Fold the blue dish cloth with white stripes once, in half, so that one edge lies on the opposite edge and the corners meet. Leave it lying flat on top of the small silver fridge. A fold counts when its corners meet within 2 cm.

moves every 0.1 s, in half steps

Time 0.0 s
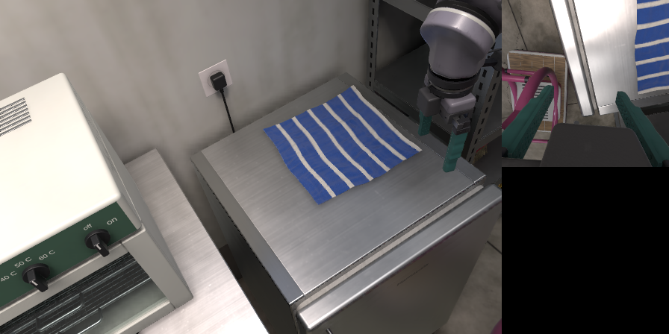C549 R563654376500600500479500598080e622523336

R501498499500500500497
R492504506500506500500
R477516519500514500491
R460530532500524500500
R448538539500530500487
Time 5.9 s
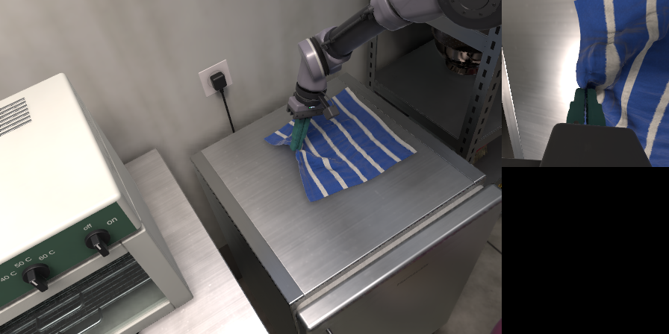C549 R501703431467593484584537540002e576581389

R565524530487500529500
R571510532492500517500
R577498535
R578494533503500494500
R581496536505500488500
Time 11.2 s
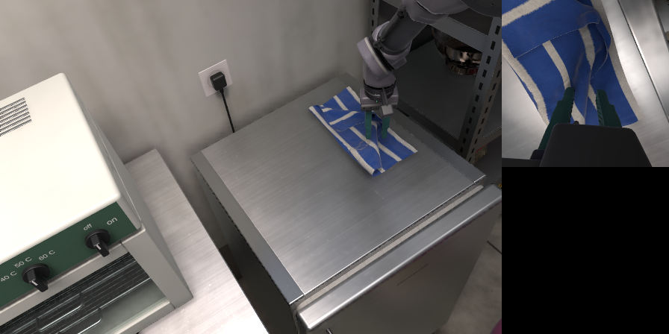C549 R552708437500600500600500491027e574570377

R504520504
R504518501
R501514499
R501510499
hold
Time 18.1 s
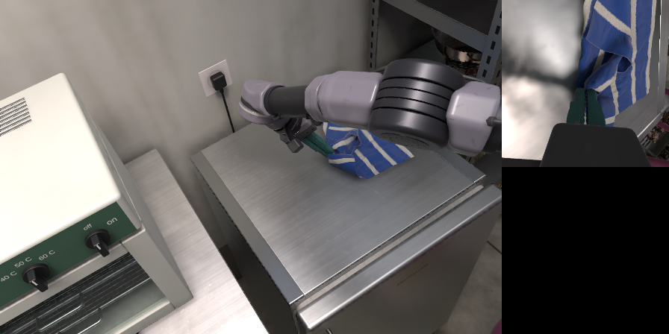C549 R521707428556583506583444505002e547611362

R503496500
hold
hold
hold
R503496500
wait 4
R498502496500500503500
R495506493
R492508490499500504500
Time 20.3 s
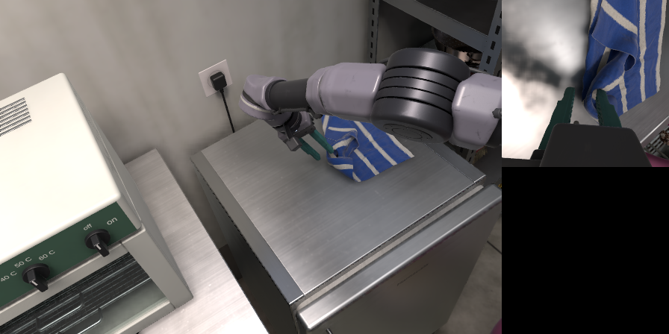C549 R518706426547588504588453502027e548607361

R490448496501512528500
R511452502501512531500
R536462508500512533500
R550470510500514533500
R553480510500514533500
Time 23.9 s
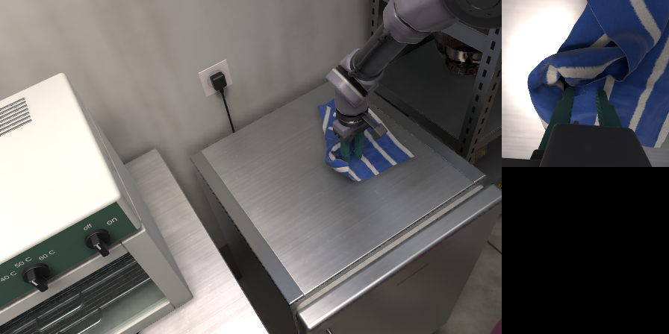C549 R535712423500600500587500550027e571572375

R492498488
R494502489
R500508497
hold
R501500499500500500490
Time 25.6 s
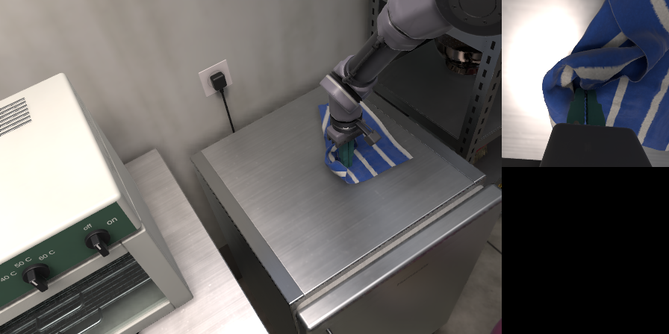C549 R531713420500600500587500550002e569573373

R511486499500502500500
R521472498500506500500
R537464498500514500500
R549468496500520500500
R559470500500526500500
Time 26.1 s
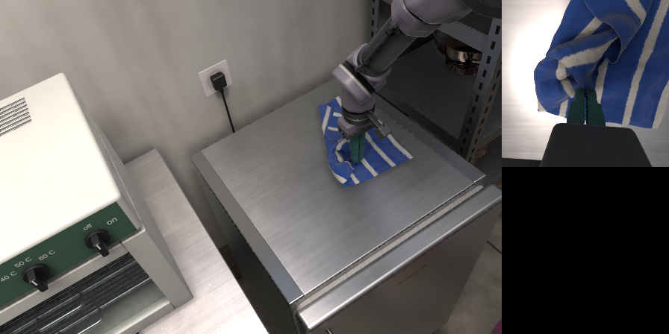C549 R539707420500600500592500540002e573567372

R564474501500528500500
R565484500501530499500
R565492500501532499500
R566502498499532499500
R568504503500532500500
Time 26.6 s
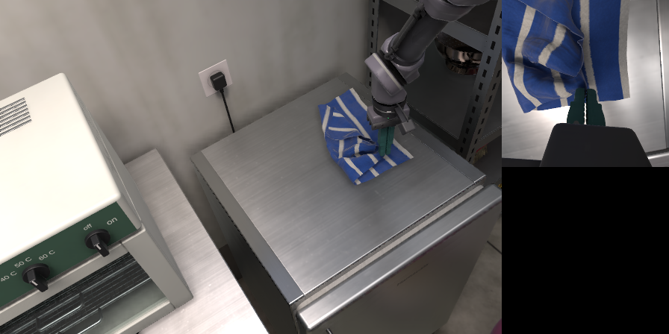C549 R555705421500600500599500513002e578561371

R565512503500530500500
R559514500500528500500
R550516502500522500500
R538514500500516500500
R521508500
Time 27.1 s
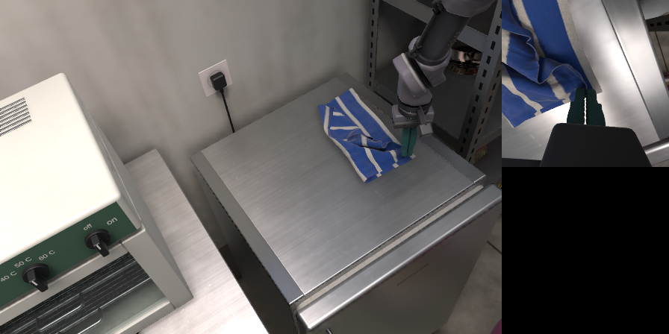C549 R567709421500600500600500493002e582560376

hold
hold
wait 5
R507502495
R512504492
R515506492
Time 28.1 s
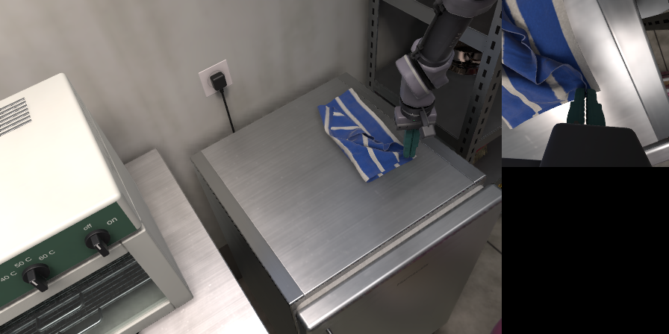C549 R569710421500600500600500493002e583561377

R514504494500502500515
R510502495
hold
hold
R501496499500498500505
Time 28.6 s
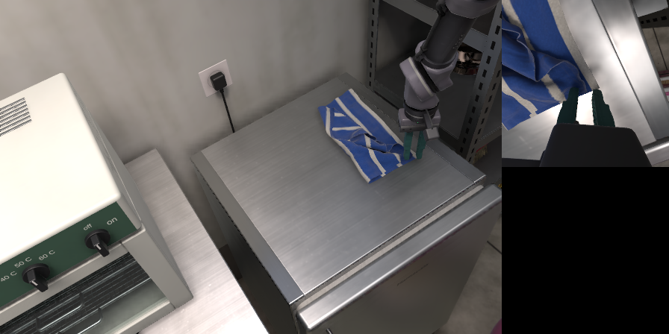C549 R570711420500600500600500493017e583561377

R501482499500490500500
R501466499501482501505
R497452503501474501500
R490448508500468500500
R475452515500464500500
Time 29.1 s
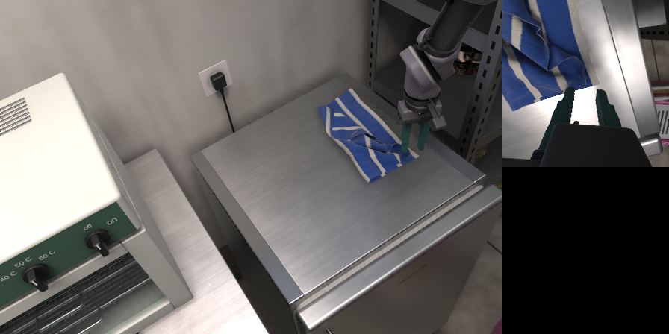C549 R569703421500600500599500510027e587555374

R463458523500462500500
R455466529500462500500
R452472532500462500500
R449482532500462500500
R446490532500462500500
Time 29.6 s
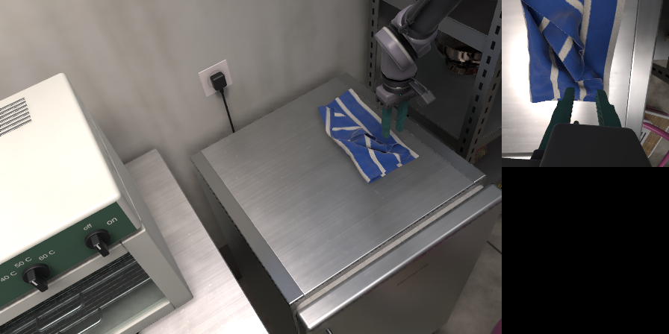C549 R557695429500600500590500543027e587556375

R445496534500462500500
R445498534500462500500
R446500532500462500500
R448502534500462500500
R449510532500462503500
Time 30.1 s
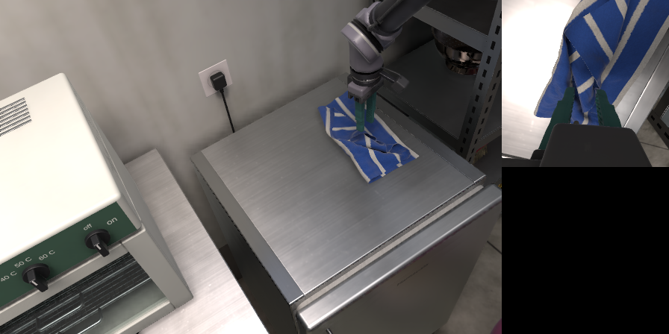C549 R543695438501600500570500571027e583564380

R450520531500464503500
R455524529501466501500
R459524527500466500500
R466518523500472500500
R474514517501480501500
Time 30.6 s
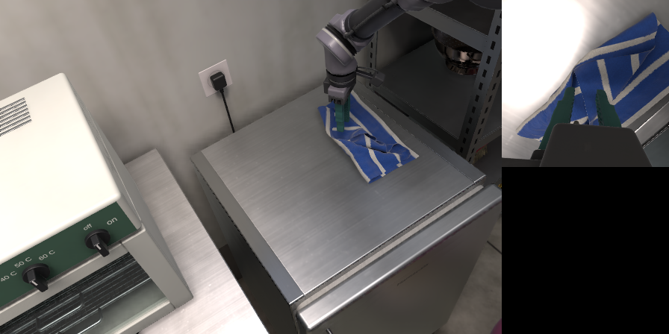C549 R531702445501600499546500589027e579576388

R486506506501488501500
hold
hold
R501496499
R501498499
R507502495500494500500
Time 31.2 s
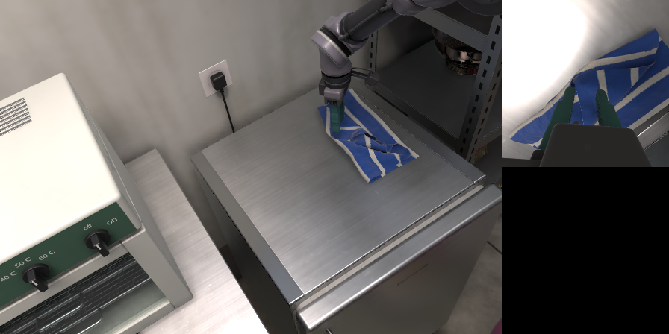C549 R529703446500600500541500591027e578578389

R512506492500486500500
R515508492500482500500
R515510492500482500500
R515510492500482500500
R515508492500482500500
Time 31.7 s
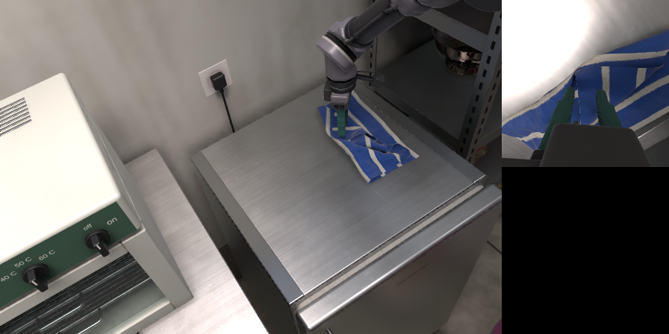C549 R532706445500600500528500596027e580577390

R515508492500480500500
R515510492500482500500
R514510494501484501500
R513510495501488501500
R510512495500492500500
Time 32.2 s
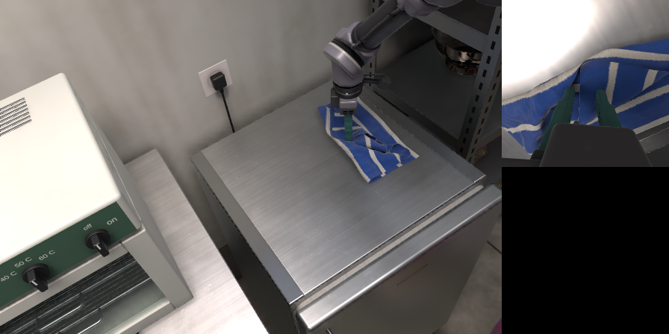C549 R536709443500600500514500599027e582577392

R506516497
R501514499
R501510499
hold
R501500499500500500490
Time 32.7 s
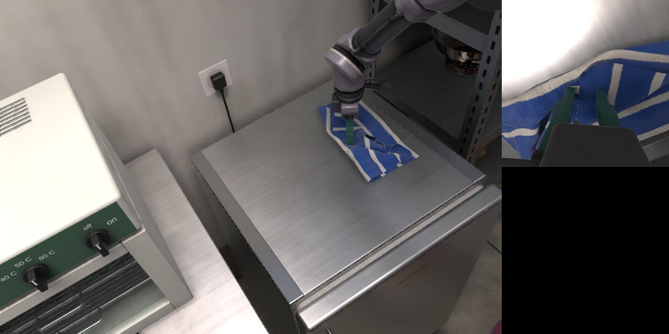C549 R536713443500600500512500599027e582579393

R502498504500500500490
R503498508500500500490
R505498513500500500491
R503498511500500500492
R502498507501500501492
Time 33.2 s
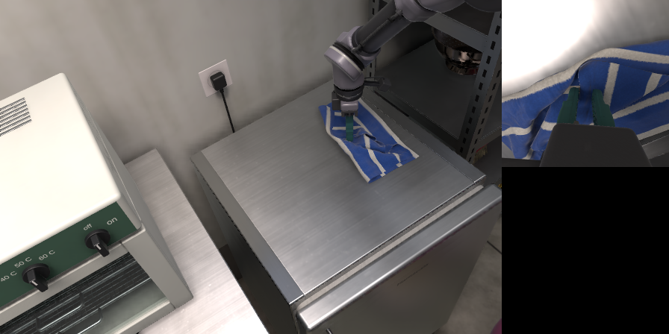C549 R536713446501600500512500599017e582580394

hold
hold
R503498500500500500495
hold
hold
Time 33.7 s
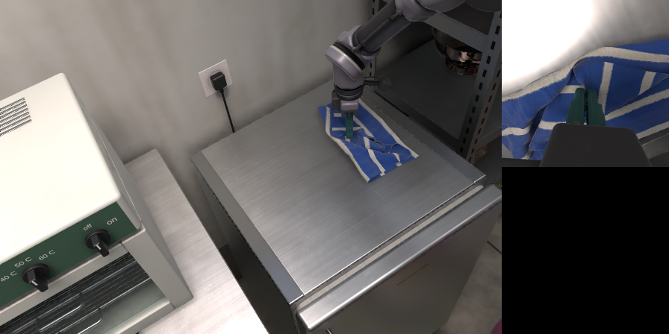C549 R536713446500600500512500599003e582580394

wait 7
R503482503500504500500
R505466507500510500500
R508456515500520500500
R511460524500526500500
R513466533500532500500
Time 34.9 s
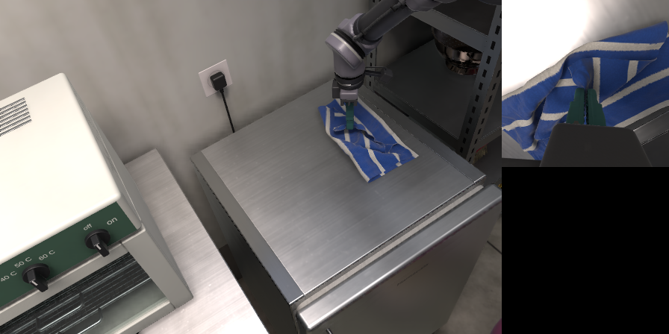C549 R537706449500600500524500597003e583577393

R514474535499536501500
R514484538500538500500
R516492539500536500500
R514496538500536500500
R517498540500538500500
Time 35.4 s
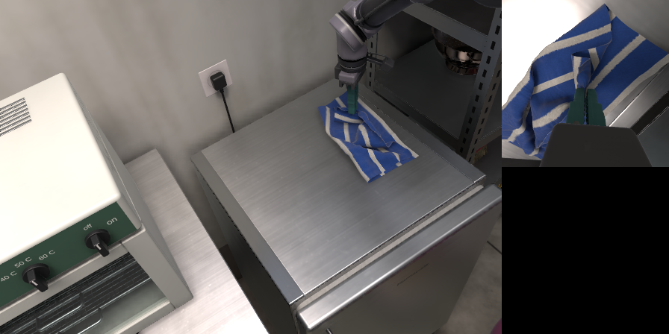C549 R541703459500600500554500584002e584580395

R516500539500538500500
R516500539501536501500
R516500539501536501500
R514506538500536500500
R514512538500538500500
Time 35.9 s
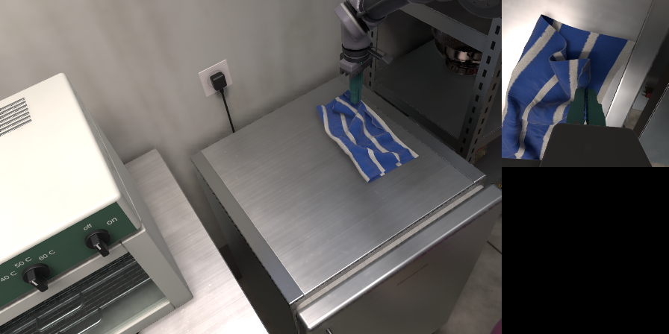C549 R544704470500600500578500563002e584586399

R514516538500536500500
R514520535501534501500
R513522531501530501500
R511522526501524501500
R509522519500518500500
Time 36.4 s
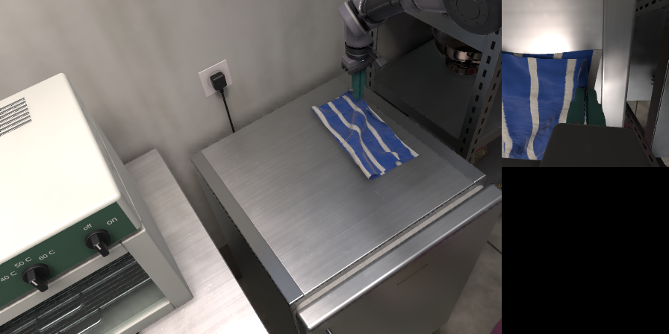C549 R547710478500600500592500538002e583596403

R506512508500510500500
R501502501
hold
hold
R494496503
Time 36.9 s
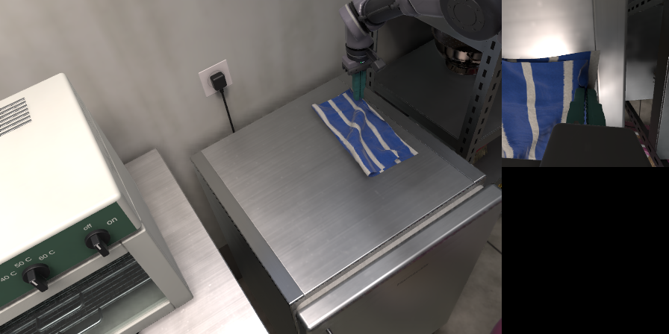C549 R547712480500600500594500534002e583598404

R488496508500500500515
hold
R499498501
hold
hold
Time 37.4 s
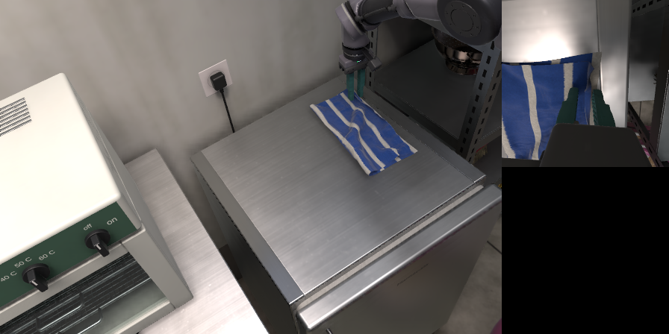C549 R546712481500600500594500534017e583601404

hold
R503492497500500500507
R503472497
R505448491500498500503
R513434474
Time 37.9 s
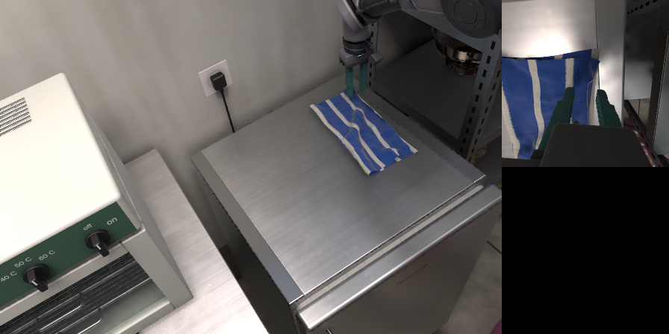C549 R546705480500600500594500535027e583597403

R522434449500498500500
R531444428500496500500
R538456413
R542474403500496500500
R543488399
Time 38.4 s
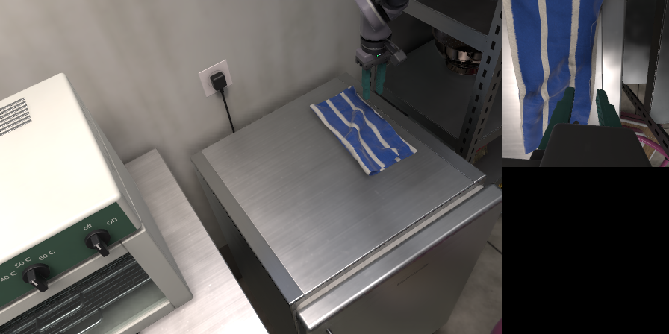C549 R555695460500600500593500537027e586572392

R543502399499496499500
R542510400
R540520409499498499500
R536528419500498500500
R530530435500496500500
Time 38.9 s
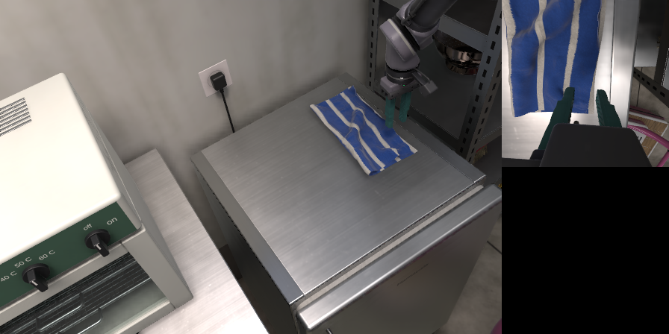C549 R564700437500600500592500540027e589560382

R525524449
R514512470
R506502487
hold
hold
R488504486500500500473
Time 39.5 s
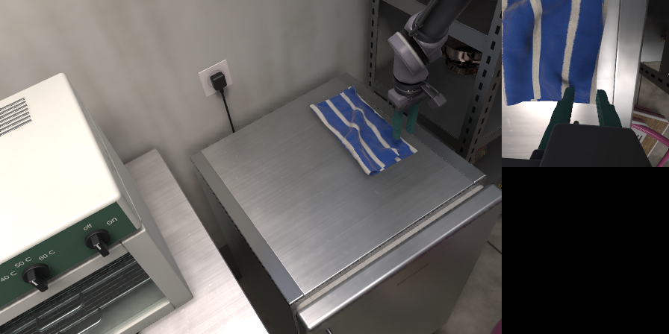C549 R566703432500600500591500540027e589559381

R475510471
R470516465
R477518468
R489524479
R498528490
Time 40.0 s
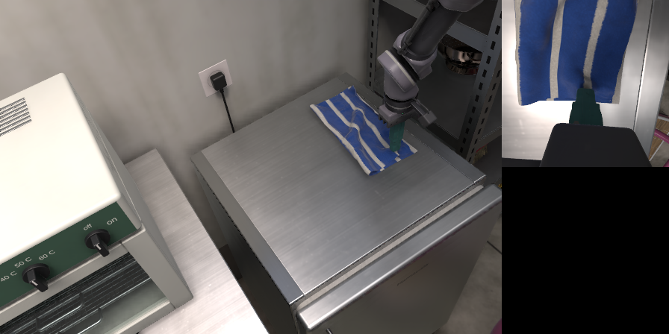C549 R561708425500600500591500541000e584561379

R508524500
R513518501
R514512502
R510508501
R503488506
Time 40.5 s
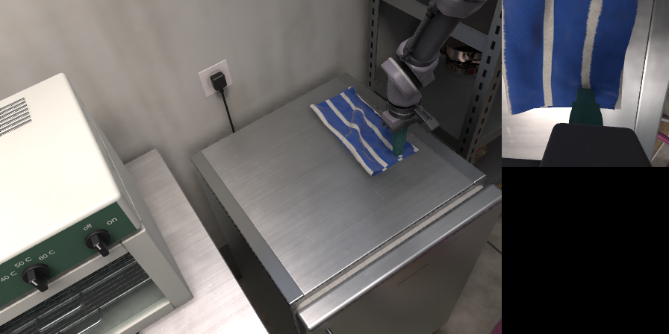C549 R563713426500600500591500541000e584564382

R496468510
R485456522
R477460531
R466468540
R462474544
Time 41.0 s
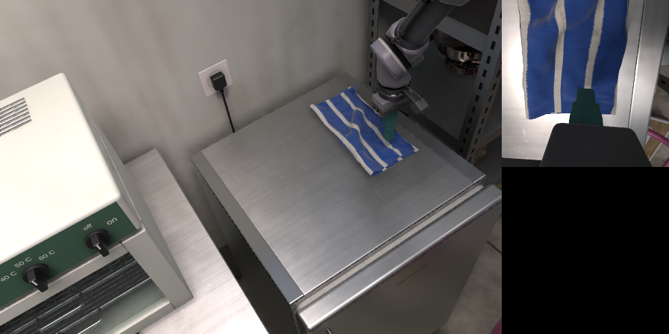C549 R557704434500600500591500541000e584562381

R464480540
R472482534
R482488519
hold
hold
hold
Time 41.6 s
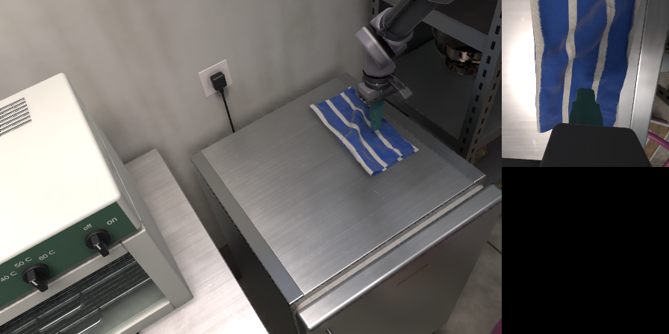C549 R551702439500600500591500541000e582566382

hold
R489502509
R474506520
R462510527
R459512527
R470520521
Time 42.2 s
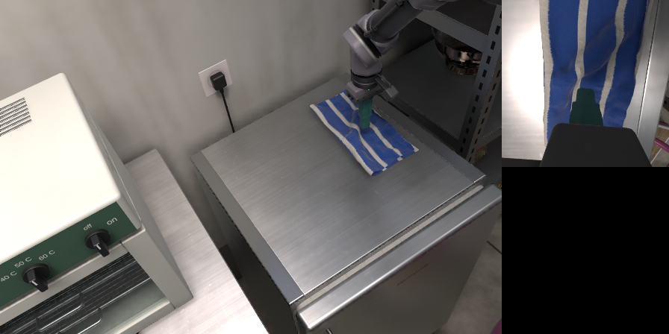C549 R544704445500600500591500541000e578572384

R484526512
R495530506
R499530501
R501526501
R503516500
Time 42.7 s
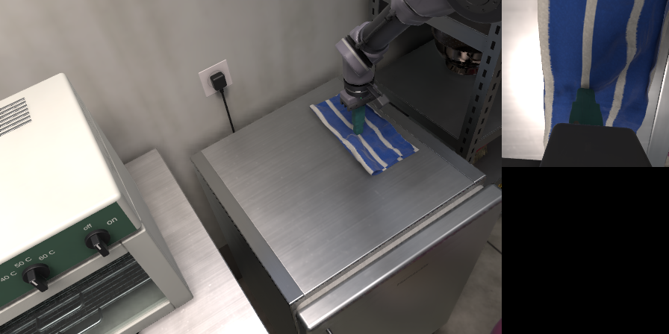C549 R542712447500600500591500541000e576579387

R503488503
R505464510
R508458527
R515468543
R521480557
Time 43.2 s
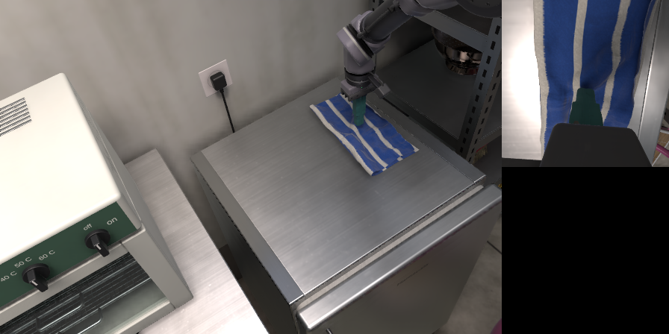C549 R543706452500600500591500540000e578578388

R521490563
R518502554
R513512539
R508522521
R506530511
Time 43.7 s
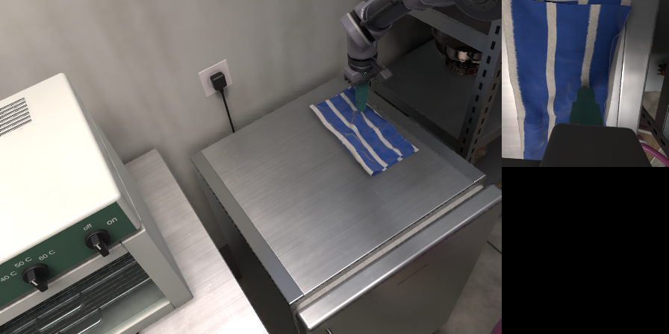C549 R547708464500600500591500541000e581584395

R504528504
R503516503
R499490504
R495468512
R489466530
